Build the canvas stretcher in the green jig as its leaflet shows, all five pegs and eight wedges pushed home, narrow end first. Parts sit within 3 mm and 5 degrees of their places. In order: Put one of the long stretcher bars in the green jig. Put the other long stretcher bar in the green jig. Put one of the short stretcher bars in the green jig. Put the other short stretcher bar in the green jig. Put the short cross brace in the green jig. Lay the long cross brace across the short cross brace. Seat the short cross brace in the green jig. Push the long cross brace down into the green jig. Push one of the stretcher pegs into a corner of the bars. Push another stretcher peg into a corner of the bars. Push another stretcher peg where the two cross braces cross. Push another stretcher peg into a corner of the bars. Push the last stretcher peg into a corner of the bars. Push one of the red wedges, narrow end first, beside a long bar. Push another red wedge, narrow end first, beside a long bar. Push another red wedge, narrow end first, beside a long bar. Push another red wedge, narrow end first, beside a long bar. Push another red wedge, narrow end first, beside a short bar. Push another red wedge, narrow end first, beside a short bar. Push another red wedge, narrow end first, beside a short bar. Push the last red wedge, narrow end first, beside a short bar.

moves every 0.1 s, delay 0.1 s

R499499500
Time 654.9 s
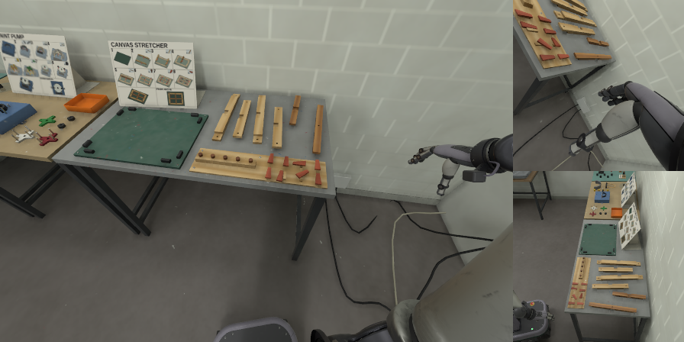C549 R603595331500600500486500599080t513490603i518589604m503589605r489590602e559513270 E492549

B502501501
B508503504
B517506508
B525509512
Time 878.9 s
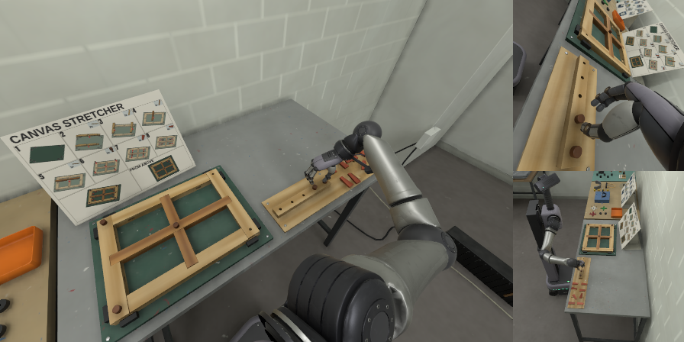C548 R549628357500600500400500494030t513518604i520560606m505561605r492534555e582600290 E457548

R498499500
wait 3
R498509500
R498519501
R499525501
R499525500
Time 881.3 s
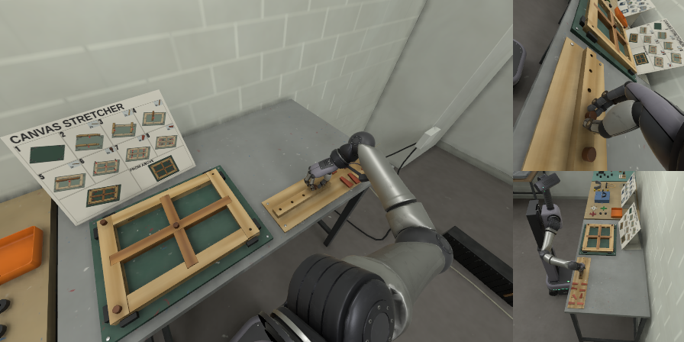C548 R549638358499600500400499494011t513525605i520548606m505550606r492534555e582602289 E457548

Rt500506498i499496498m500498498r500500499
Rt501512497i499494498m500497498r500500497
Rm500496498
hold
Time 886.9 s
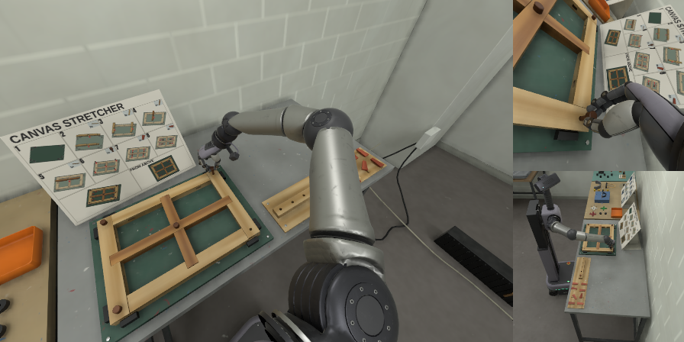C548 R458631373501600503400502494008t513527604i521546606m505549605r492536547e533559330 E457548

hold
hold
hold
R500501499499500500500
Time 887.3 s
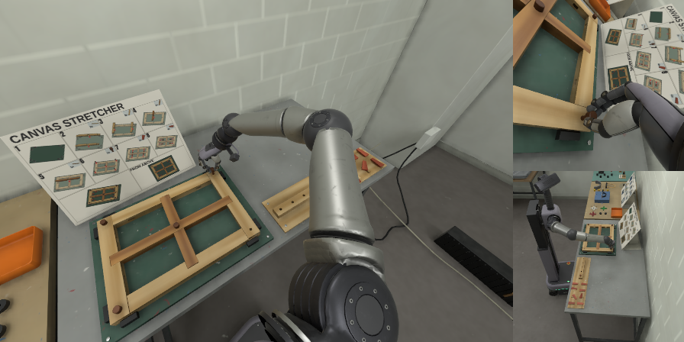C548 R459632373501600503400502494008t513527604i521546606m505549605r492536547e533560330 E457548

R500503499499500501500
R500505499
R500505499499500501500
R500504499
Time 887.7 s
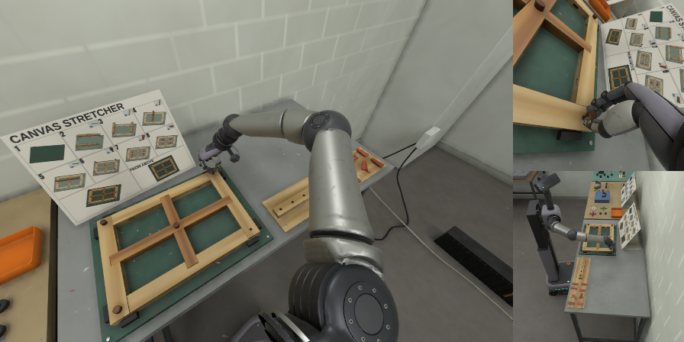C548 R459633373501600502400501494008t513527604i521546606m505549605r492536547e533561330 E457548

R500504499500501500500
R499504498501500498500
R499506498501500497500
R499506498
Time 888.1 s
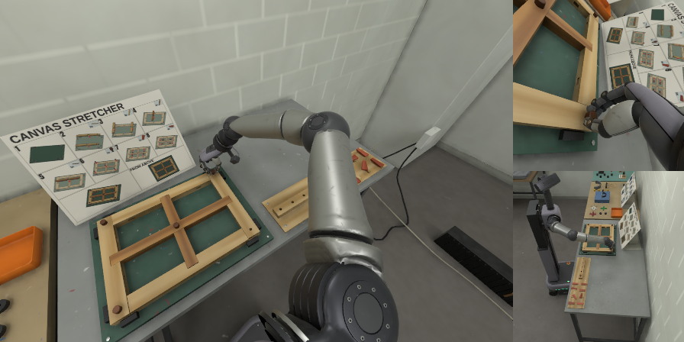C548 R459635373501600502400501495008t513527604i521546606m505549605r492536547e532561330 E457548

R499506499
R500504499
hold
hold
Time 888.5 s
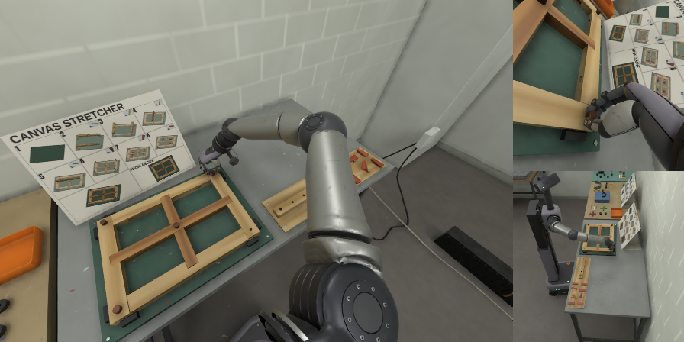C548 R458636373503600503400503495008t513527604i521546606m505549605r492536547e531562331 E457548

Rt500507498i498496499m500496498
Rt500502499i499499499m500499499
Rt500499500i500501500m500501500
Rt500498500i501503500m500502500
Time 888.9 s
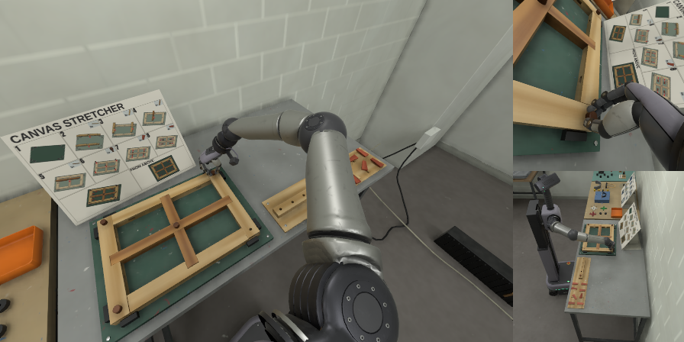C548 R458636373503600503400503495010t513525604i520546605m506549605r492536547e531562331 E457548

Rt500497500i501504500m500503500
Rt501496500i500505500m500504500
Rt500492500i501516500m500510500r500499504
Rt500495500i501518500m500510500
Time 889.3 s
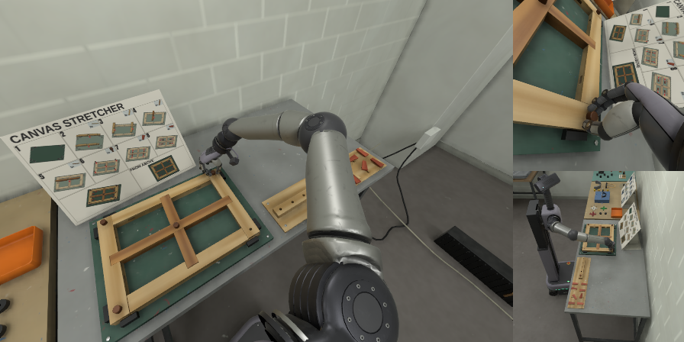C548 R458636373503600503400503495019t513521604i520550604m506554605r492536547e531562331 E457548

Ri500518500m500509500r500500505
Ri498513500m500506500r500499505
R499499499
R499494499r500499503
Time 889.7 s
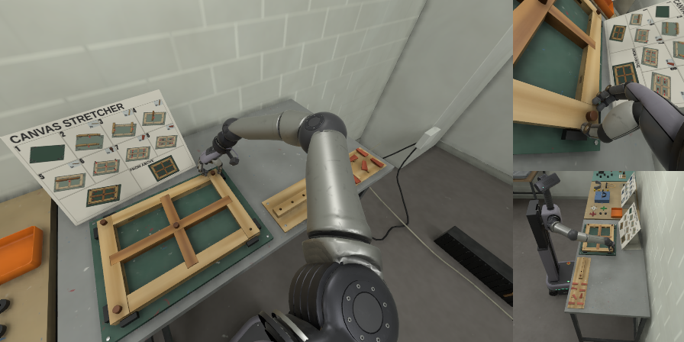C548 R458636373503600503400503495034t513518604i519567604m506563605r492534554e531562331 E457548

R499487499i499502501
R499479499i500496501m500498501
R500475498i501492501
R500480498m500497500
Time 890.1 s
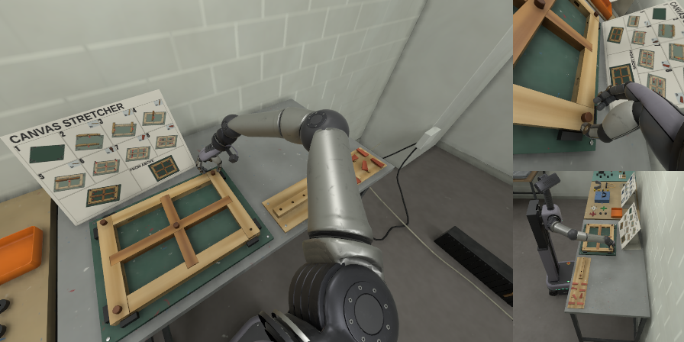C548 R458632373503600503400503495034t513517604i519565605m506562606r492534555e532559330 E457548

hold
R500494499i500498500
hold
hold
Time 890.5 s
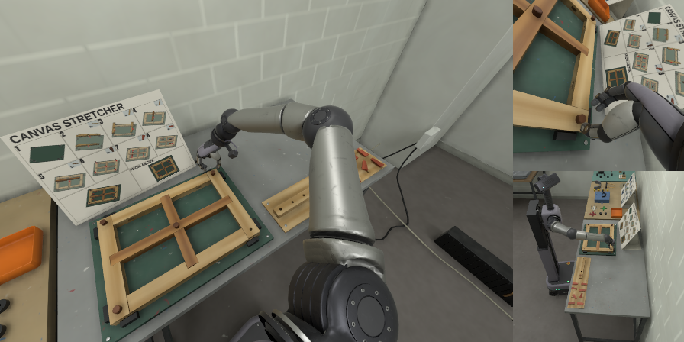C548 R458629373503600503400503495031t513517604i520561606m506561605r492534555e532558330 E457548

R500499499
R501499499
R507499498
R517499497
R535499496
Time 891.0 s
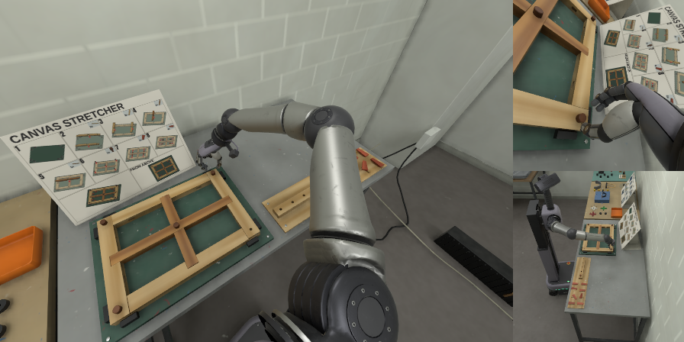C548 R460629373503600503400503495030t513518604i520561606m506561605r492534555e533558330 E457548

R554499495e551508489
R570499493e565514482
R581499492499500501500
R585499490
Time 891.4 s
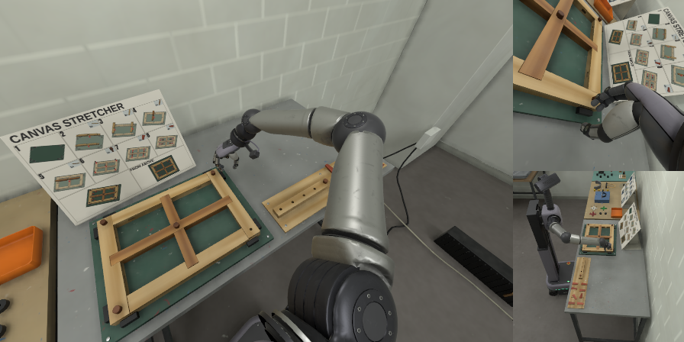C548 R480628371503600503400503495030t513518604i520561606m506561605r492534555e552561325 E457548

R587500489
R586501489
R586501489498500500500e545574455
R587502490498500500500
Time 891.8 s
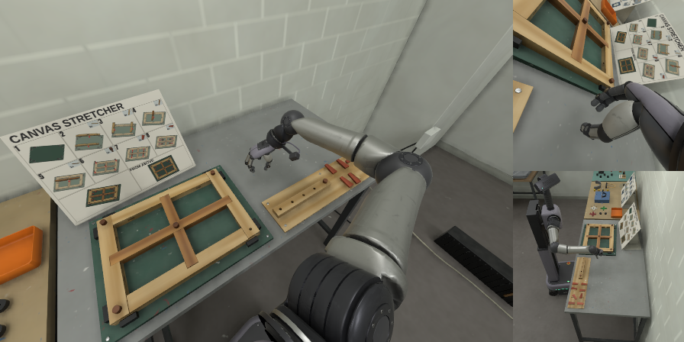C548 R507628369501600502400501494030t513518604i520561606m506561605r492534555e572580312 E457548

R590501491
R592501491
R592500491
R587500491499500499500
